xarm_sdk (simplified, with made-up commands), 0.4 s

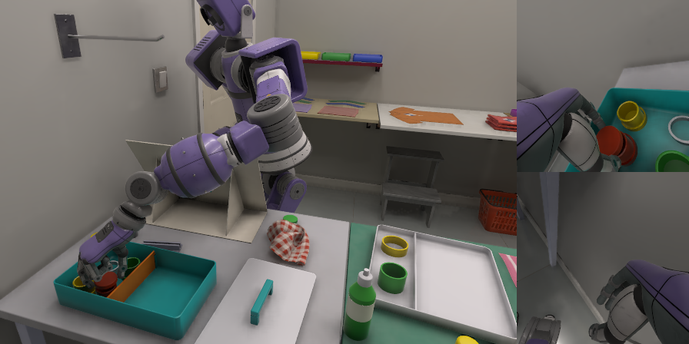R 141 -178 684, -37 15 -92, 84 -36 -40, 30, tips 15 24 124, 21 69 126, 4 69 125, -12 70 122. L 544 397 885, 0 0 -100, -100 -8 0, 28, tips 18 -18 124, 18 -77 126, 7 -45 63, -10 -43 56. Base. Camera 536 1051 1388, -44 -81 -40, -88 47 2
right.set_servo_cartesian([140.6, -178.2, 683.7, -156.2, 0.1, 67.2])
right.set_gripper_position(265)
right.move_thumb(15.1, 24.3, 124.5)
right.move_index(21.0, 69.3, 125.5)
right.move_middle(4.0, 69.3, 125.2)
right.move_ring(-12.4, 70.3, 121.7)
left.set_servo_cartesian([544.2, 397.0, 885.0, -179.8, 0.1, -85.5])
left.set_gripper_position(245)
left.move_thumb(18.3, -17.9, 124.4)
left.move_index(17.6, -76.5, 125.6)
left.move_middle(6.7, -44.7, 62.7)
left.move_ring(-9.9, -43.2, 55.9)
base.move(0.0, 0.0, 0.0)

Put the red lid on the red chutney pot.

right.set_servo_cartesian([140.6, -178.3, 683.7, -156.2, 0.1, 67.2])
right.move_thumb(15.1, 24.1, 124.5)
right.move_index(21.0, 69.0, 125.6)
right.move_middle(4.1, 68.8, 125.4)
right.move_ring(-12.5, 70.6, 121.8)
left.set_servo_cartesian([545.0, 396.8, 886.6, -179.8, 0.1, -85.5])
left.set_gripper_position(211)
left.move_thumb(15.3, -22.9, 124.4)
left.move_index(15.1, -72.9, 125.6)
left.move_middle(5.7, -43.7, 74.7)
left.move_ring(-9.9, -40.2, 65.9)
base.move(-0.1, -0.1, 0.0)
